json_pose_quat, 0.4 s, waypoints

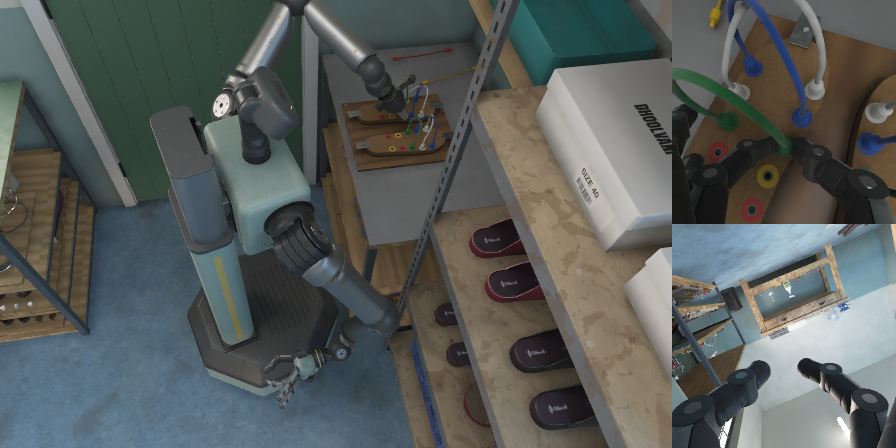R -79 -311 413, -99 9 -7, -11 -95 30, 22, tips 0 -21 145, 23 103 129, 0 19 147, -23 103 129. L 601 188 841, 55 15 -82, 8 -99 -12, 5, tips 0 13 144, 23 -77 145, 0 -10 145, -23 -78 145. Base. Camera -166 -825 2089, 26 47 -84, 91 -42 4
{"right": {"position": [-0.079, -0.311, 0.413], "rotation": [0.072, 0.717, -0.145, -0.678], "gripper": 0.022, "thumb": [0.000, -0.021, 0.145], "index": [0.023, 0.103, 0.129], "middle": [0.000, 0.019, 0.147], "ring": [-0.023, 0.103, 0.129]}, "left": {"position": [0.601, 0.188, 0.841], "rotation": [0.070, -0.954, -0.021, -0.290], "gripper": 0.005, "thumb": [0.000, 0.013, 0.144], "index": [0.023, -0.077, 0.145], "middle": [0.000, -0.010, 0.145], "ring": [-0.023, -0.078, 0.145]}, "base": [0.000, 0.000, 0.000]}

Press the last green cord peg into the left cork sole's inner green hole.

{"right": {"position": [-0.078, -0.311, 0.413], "middle": [0.000, 0.019, 0.146]}, "left": {"position": [0.601, 0.188, 0.832], "gripper": 0.000, "thumb": [0.000, -0.018, 0.125], "index": [0.023, -0.078, 0.145], "middle": [0.000, 0.036, 0.109]}}
